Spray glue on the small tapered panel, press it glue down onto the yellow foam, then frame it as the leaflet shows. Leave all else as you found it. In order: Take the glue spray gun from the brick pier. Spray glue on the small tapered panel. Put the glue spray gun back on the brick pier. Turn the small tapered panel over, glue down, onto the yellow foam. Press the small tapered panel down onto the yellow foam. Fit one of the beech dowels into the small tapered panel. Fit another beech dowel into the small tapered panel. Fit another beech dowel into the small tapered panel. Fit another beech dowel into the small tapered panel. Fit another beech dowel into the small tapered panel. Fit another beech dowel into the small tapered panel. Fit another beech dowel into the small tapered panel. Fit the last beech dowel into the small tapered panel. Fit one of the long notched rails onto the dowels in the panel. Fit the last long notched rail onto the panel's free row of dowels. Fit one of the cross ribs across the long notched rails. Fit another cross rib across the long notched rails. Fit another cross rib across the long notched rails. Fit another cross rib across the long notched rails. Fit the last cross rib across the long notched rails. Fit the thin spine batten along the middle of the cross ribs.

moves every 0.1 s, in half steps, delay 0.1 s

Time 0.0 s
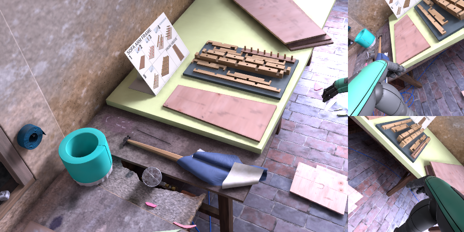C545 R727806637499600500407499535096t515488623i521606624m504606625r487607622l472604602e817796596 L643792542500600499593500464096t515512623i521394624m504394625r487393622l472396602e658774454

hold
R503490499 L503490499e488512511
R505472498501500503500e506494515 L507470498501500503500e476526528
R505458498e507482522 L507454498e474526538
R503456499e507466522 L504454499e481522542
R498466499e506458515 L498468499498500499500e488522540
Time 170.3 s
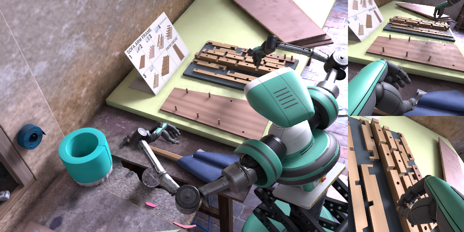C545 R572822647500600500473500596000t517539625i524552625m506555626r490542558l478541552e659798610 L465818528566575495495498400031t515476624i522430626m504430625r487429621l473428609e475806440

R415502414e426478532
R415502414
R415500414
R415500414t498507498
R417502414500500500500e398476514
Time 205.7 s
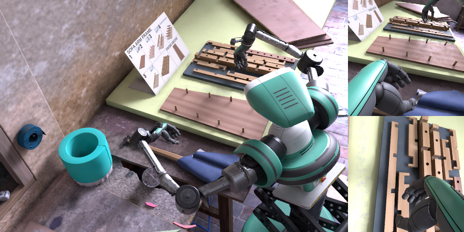C545 R555822653511590458459542581036t515521624i521572625m504573625r488573621l473575609e631800619 L465819528566575495495498400031t515476624i522430626m504430625r487429621l473428609e475806440

R504496563519552488500e472486501
R506498561523552489500e477486500
R506498561524550491500
R509496560526550492500
R511496559527550495500
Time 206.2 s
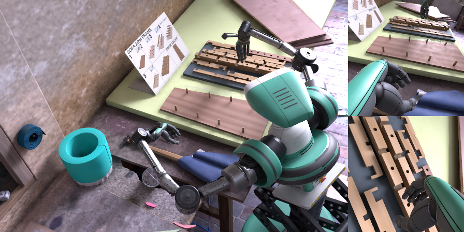C545 R557821670503596472505528596036t515521624i521572625m504573625r488573621l473575609e624796619 L465818528566575495495498400031t515476624i522430626m504430625r487429621l473428609e475806440

R512496557529548495500
R514500558531548496500
R513504555531546496500
R510524544524536498500
R505550527516522497500
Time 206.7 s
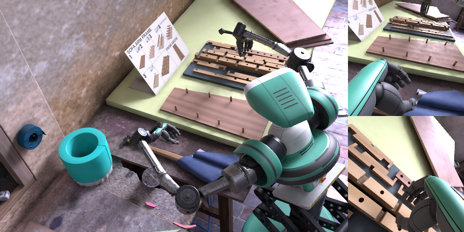C545 R560823684499600495545505589036t515521624i521572625m504573625r488573621l473575609e618796619 L465819528566575495495498400031t515476624i522430626m504430625r487429621l473428609e475806440

R504548514509512499500
R501522504
hold
R501498498
hold
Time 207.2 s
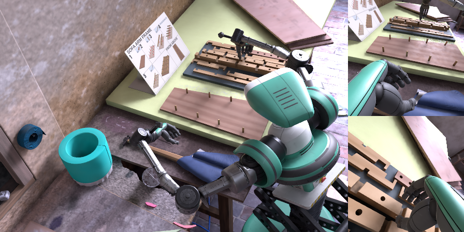C545 R560829686500600499549501587036t515521624i521572625m504573625r488573621l473575609e618799619 L465818528566575495495498400031t515476624i522430626m504430625r487429621l473428609e475806440

R489498513508500494500
R476496534518500489500e458490494
R464494545524498485500e440488490
R462492548526498486500
R471504535520500490500
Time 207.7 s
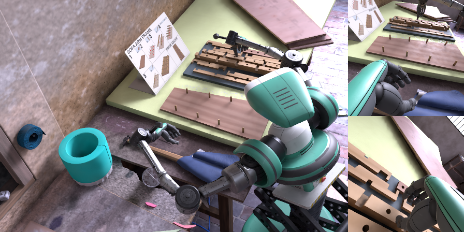C545 R554828695509599513548484586036t515521624i521572625m504573625r488573621l473575609e606797617 L465819528566575495495498400031t515476624i522430626m504430625r487429621l473428609e475806440

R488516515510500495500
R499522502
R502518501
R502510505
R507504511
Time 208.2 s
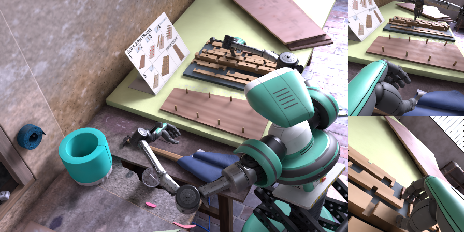C545 R553832698511598518548479585035t515522624i521572625m504573625r488573621l473575609e604799617 L465818528566575495495498400031t515476624i522430626m504430625r487429621l473428609e475806440

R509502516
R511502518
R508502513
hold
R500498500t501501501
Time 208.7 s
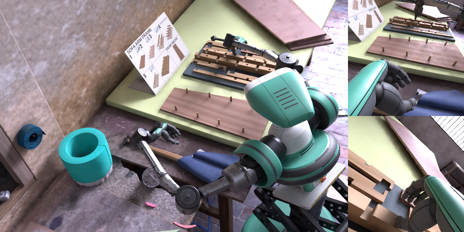C545 R555832701511598518548479585036t514521624i521572625m504573625r488573621l473575609e603799617 L465819528566575495495498400031t515476624i522430626m504430625r487429621l473428609e475806440

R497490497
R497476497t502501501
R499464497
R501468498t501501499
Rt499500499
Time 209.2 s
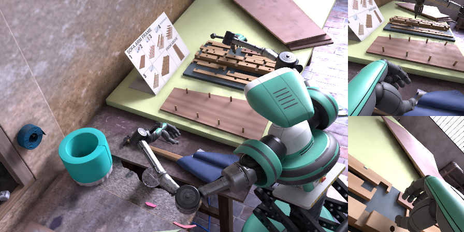C545 R555826700511598518548479585035t516522625i521572625m504573625r488573621l473575609e603797616 L465818528566575495495498400031t515476624i522430626m504430625r487429621l473428609e475806440

hold
hold
R496506488
R491516478
R491524482
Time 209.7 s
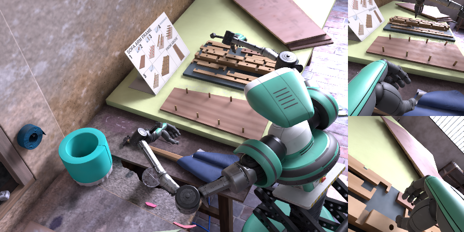C545 R554828698511598518548479585036t515522624i521572625m504573625r488573621l473575609e604798617 L465818528566575495495498400031t515476624i522430626m504430625r487429621l473428609e475806440

R496526492
R501522498
R502516501
R504508508
R508504513t500498501
